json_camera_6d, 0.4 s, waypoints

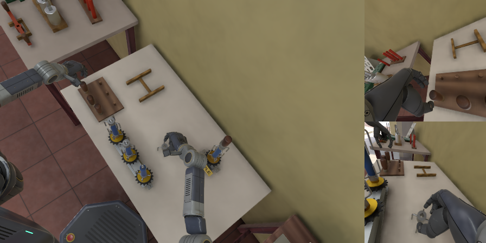R -73 108 1174, -51 34 79, -3 -92 38, 25, tips 15 19 124, 15 74 125, 7 44 74, -10 40 66, -22 39 60. L -468 -192 1201, -10 38 92, -36 85 -39, 42, tips 15 -19 124, 24 -75 125, 7 -75 125, -10 -40 66, -21 -39 59. Base. Camera 1946, 10 -38 -92
{"right": {"position": [-0.073, 0.108, 1.174], "rotation": [-0.859, -0.168, -0.483, -0.033, -0.924, 0.381], "gripper": 0.025, "thumb": [0.015, 0.019, 0.124], "index": [0.015, 0.074, 0.125], "middle": [0.007, 0.044, 0.074], "ring": [-0.010, 0.040, 0.066], "little": [-0.022, 0.039, 0.060]}, "left": {"position": [-0.468, -0.192, 1.201], "rotation": [0.926, 0.373, -0.052, -0.362, 0.845, -0.393], "gripper": 0.042, "thumb": [0.015, -0.019, 0.124], "index": [0.024, -0.075, 0.125], "middle": [0.007, -0.075, 0.125], "ring": [-0.010, -0.040, 0.066], "little": [-0.021, -0.039, 0.059]}, "base": [0.000, 0.000, 0.000]}

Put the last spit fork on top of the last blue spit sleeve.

{"right": {"position": [-0.077, 0.113, 1.186], "rotation": [-0.859, -0.170, -0.482, -0.031, -0.924, 0.381], "gripper": 0.025, "thumb": [0.015, 0.019, 0.124], "index": [0.015, 0.075, 0.125], "middle": [0.007, 0.044, 0.073], "ring": [-0.010, 0.040, 0.066], "little": [-0.022, 0.039, 0.060]}, "left": {"position": [-0.468, -0.192, 1.201], "rotation": [0.926, 0.373, -0.052, -0.362, 0.845, -0.393], "gripper": 0.041, "thumb": [0.015, -0.019, 0.124], "index": [0.024, -0.075, 0.125], "middle": [0.007, -0.075, 0.125], "ring": [-0.010, -0.040, 0.066], "little": [-0.021, -0.039, 0.059]}, "base": [0.000, 0.000, 0.000]}
